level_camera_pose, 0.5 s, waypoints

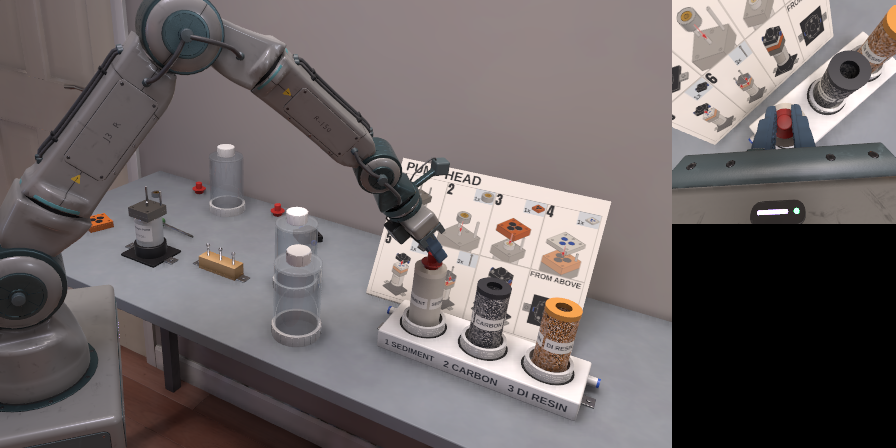R 205 502 940, 56 79 25, 41 0 -91, 16. Base. Camera 1497, 2 44 90, 100 -6 0
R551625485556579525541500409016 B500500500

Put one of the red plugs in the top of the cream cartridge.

R551631485556579524541499409000
